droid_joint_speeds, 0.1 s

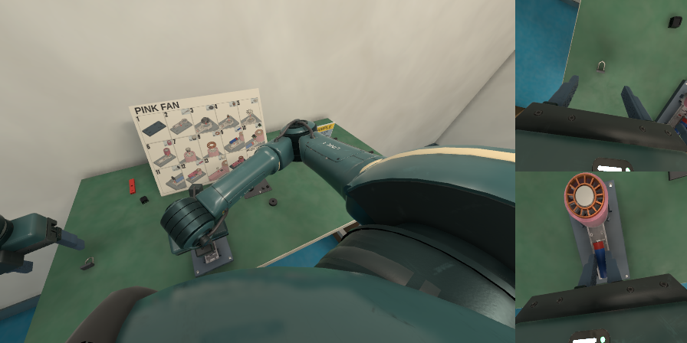R joints 71 24 -94 127 -128 99 114, 336 -54 55, 31 -7 -95, -19 -98 0, 16. L joints 66 52 -65 112 -109 93 50, 459 226 114, 17 -2 -98, -8 -100 0, 78. Torso joints 392. Base. Camera 96 -47 503, 58 -41 -71, -58 -82 0

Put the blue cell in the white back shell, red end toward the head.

[-0.04, 0.00, -0.06, -0.03, -0.08, -0.05, 0.00, 1.00, 0.00, 0.00, 0.00, 0.00, 0.00, 0.00, 0.00, 0.29, 0.000, 0.000, 0.000, 0.00]
